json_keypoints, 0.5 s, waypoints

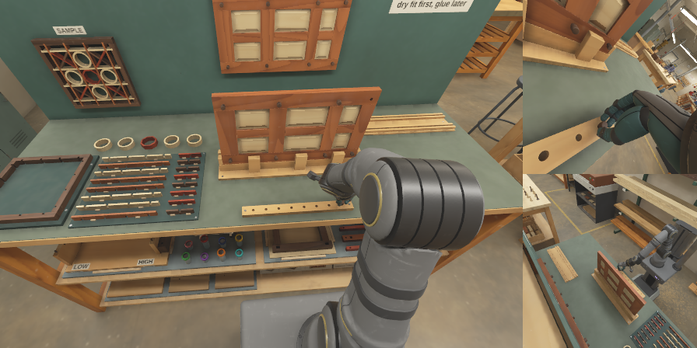R 428 -137 883, 1 0 -100, 49 -87 0, 10, tips 13 28 104, 20 50 106, 5 50 106. Base. Head -5 48. Camera 18 152 1493, 67 -6 -74, -9 -100 0
{"arm": {"points": [427.3, -137.8, 1003.4, 420.7, -124.6, 883.4, 435.2, -150.3, 883.4], "thumb": [12.6, 27.6, 104.5], "index": [19.9, 50.0, 105.6], "middle": [5.4, 49.6, 105.6]}, "base": [0.0, 0.0, 0.000], "head": [-0.086, 0.839]}

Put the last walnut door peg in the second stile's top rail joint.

{"arm": {"points": [427.0, -138.7, 1003.0, 422.7, -129.6, 883.0, 432.5, -147.0, 883.0], "thumb": [13.5, 37.3, 101.4], "index": [19.3, 44.8, 104.1], "middle": [5.5, 44.1, 103.1]}, "base": [-0.1, 0.2, 0.000], "head": [-0.088, 0.839]}
